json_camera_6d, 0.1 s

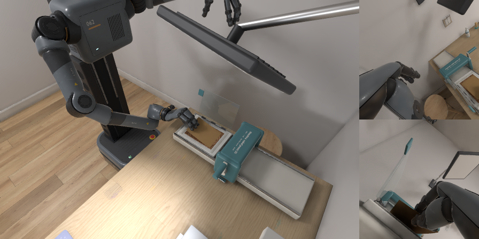R 68 24 925, 75 65 -9, 33 -50 -80, 0, tips 17 38 125, 24 53 126, 6 53 126, -13 48 121. L 141 -375 746, 2 67 74, -77 -46 43, 96, tips 17 13 122, 29 -106 123, 6 -107 125, -18 -107 121. Camera 790, -2 -67 -74
{"right": {"position": [0.068, 0.024, 0.925], "rotation": [0.568, -0.574, 0.589, 0.330, -0.497, -0.803], "gripper": 0.000, "thumb": [0.017, 0.038, 0.125], "index": [0.024, 0.053, 0.126], "middle": [0.006, 0.053, 0.126], "ring": [-0.013, 0.048, 0.121]}, "left": {"position": [0.141, -0.375, 0.746], "rotation": [-0.634, 0.582, -0.509, -0.773, -0.463, 0.435], "gripper": 0.096, "thumb": [0.017, 0.013, 0.122], "index": [0.029, -0.106, 0.123], "middle": [0.006, -0.107, 0.125], "ring": [-0.018, -0.107, 0.121]}}

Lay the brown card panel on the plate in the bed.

{"right": {"position": [0.070, 0.023, 0.922], "rotation": [0.579, -0.575, 0.579, 0.382, -0.436, -0.815], "gripper": 0.025, "thumb": [0.017, 0.022, 0.125], "index": [0.026, 0.074, 0.128], "middle": [0.006, 0.070, 0.126], "ring": [-0.015, 0.073, 0.123]}, "left": {"position": [0.141, -0.375, 0.746], "rotation": [-0.635, 0.582, -0.509, -0.773, -0.462, 0.435], "gripper": 0.096, "thumb": [0.017, 0.013, 0.122], "index": [0.029, -0.106, 0.123], "middle": [0.006, -0.107, 0.125], "ring": [-0.018, -0.107, 0.121]}}
